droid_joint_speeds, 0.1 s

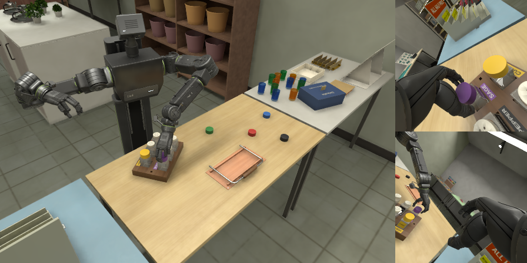R joints 139 104 -102 116 122 -65 -21, 400 -365 353, 39 32 -87, 67 55 50, 55, tips 12 6 104, 20 73 105, 5 73 105, -8 34 55, -18 33 50. L joints 110 14 -120 94 83 -34 41, 534 -62 108, 0 2 -100, -68 73 1, 54, tips 13 -6 104, 20 -72 105, 5 -73 105, -9 -34 56, -18 -33 50. Torso joints 656. Base. Camera 1409 -392 970, -68 40 -61, 49 87 2

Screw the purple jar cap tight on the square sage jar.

[-0.01, 0.02, -0.01, 0.01, 0.00, 0.01, -0.02, 0.33, 0.000, 0.000, 0.000, 0.000, 0.000, 0.000, 0.000, 0.000, 0.000, 0.000, 0.000, 0.000, 0.000, 0.000, 0.000, -0.23, -0.16, 0.34, 0.07, -0.59, -1.18, 1.61, 0.33, 0.000, 0.000, 0.000, 0.000, 0.000, 0.000, 0.000, 0.000, 0.000, 0.000, 0.000, 0.000, 0.000, 0.000, 0.000, 0.008, 0.000, 0.000, 0.00]
